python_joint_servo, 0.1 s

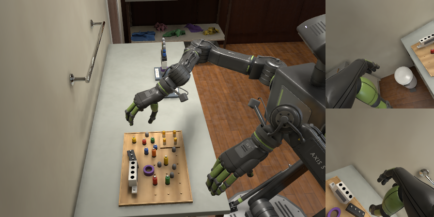R joints 99 42 -87 98 53 -68 57, 616 -167 260, 28 -3 -96, 96 8 27, 61, tips 15 8 124, 23 85 126, 6 85 125, -10 40 66, -21 39 60. L joints 99 54 -61 114 77 -102 55, 456 224 336, 0 0 -100, -100 0 0, 96, tips 15 12 123, 21 -106 124, 4 -106 125, -13 -107 122, -28 -104 102. Torso joints 341. Base. Camera 758 646 949, -21 -76 -61, -96 28 -1
right.servo_j([1.729, 0.734, -1.523, 1.713, 0.930, -1.185, 1.003])
right.gripper.move(0.061)
right.move_thumb(0.015, 0.008, 0.124)
right.move_index(0.023, 0.085, 0.126)
right.move_middle(0.006, 0.085, 0.125)
right.move_ring(-0.010, 0.040, 0.066)
right.move_little(-0.021, 0.039, 0.060)
left.servo_j([1.727, 0.934, -1.066, 1.994, 1.348, -1.775, 0.963])
left.gripper.move(0.096)
left.move_thumb(0.015, 0.012, 0.123)
left.move_index(0.021, -0.106, 0.124)
left.move_middle(0.004, -0.106, 0.125)
left.move_ring(-0.013, -0.107, 0.122)
left.move_little(-0.028, -0.104, 0.102)
torso.move(0.341)
base.move(0.000, 0.000, 0.000)

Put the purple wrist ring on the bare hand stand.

right.servo_j([1.711, 0.628, -1.509, 1.596, 0.982, -1.385, 1.248])
right.gripper.move(0.062)
right.move_thumb(0.015, 0.008, 0.125)
right.move_little(-0.021, 0.039, 0.059)
left.servo_j([1.728, 0.933, -1.066, 1.990, 1.348, -1.775, 0.961])
